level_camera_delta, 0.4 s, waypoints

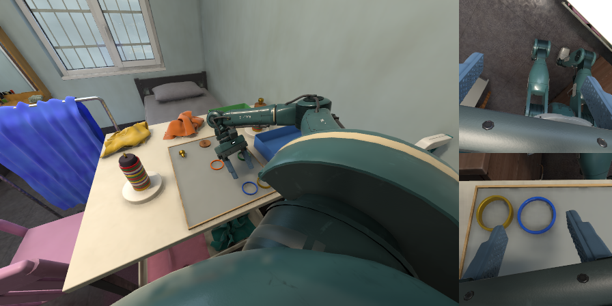R 49 414 382, 45 71 -55, -78 0 -63, 67. L -391 146 -48, 0 100 0, 65 0 76, 110. Base. Head -50 41. Camera 489, 0 65 76, 100 0 0

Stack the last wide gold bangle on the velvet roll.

R575520504500459499500 L500500500 B500500500 E500500
